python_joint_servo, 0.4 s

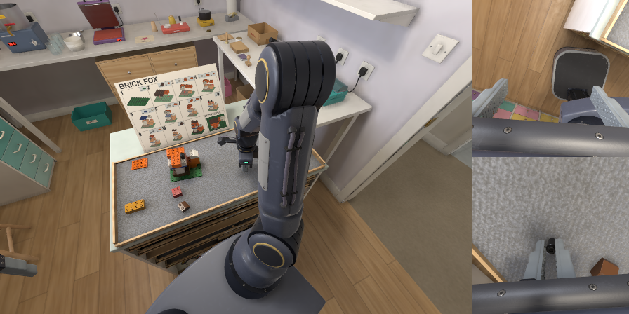R joints -19 20 -51 121 -4 36 -74, 333 -356 40, 0 0 -100, 74 -67 0, 12. L joints -1 -6 0 109 -20 79 5, 328 290 234, 0 0 -100, 0 -100 0, 110. Torso joints 533. Base. Head -40 52. Camera 29 -49 660, 47 -40 -79, -65 -76 0
right.servo_j([-0.336, 0.346, -0.894, 2.119, -0.070, 0.628, -1.290])
right.gripper.move(0.012)
left.servo_j([-0.015, -0.110, -0.003, 1.899, -0.357, 1.371, 0.087])
left.gripper.move(0.110)
torso.move(0.533)
base.move(0.000, 0.000, 0.000)
head.move(-0.706, 0.911)

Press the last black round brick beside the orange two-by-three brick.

right.servo_j([-0.361, 0.325, -0.910, 2.116, -0.089, 0.653, -1.272])
right.gripper.move(0.009)
head.move(-0.705, 0.911)
